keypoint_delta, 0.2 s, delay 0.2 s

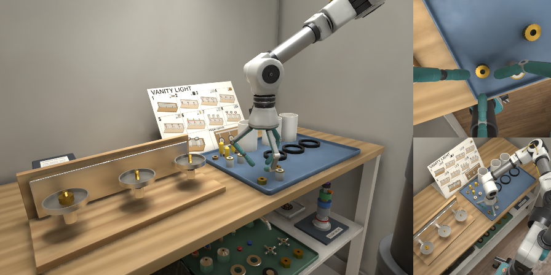R 154 332 684, 0 100 0, 95 0 -30, 41, tips 0 -27 168, 24 13 167, -23 14 167. Base. Camera 369, -1 30 95, 100 3 0

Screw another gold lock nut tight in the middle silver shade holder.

R502527499495500502503500499t500500500i501500500m500500500 B500500500
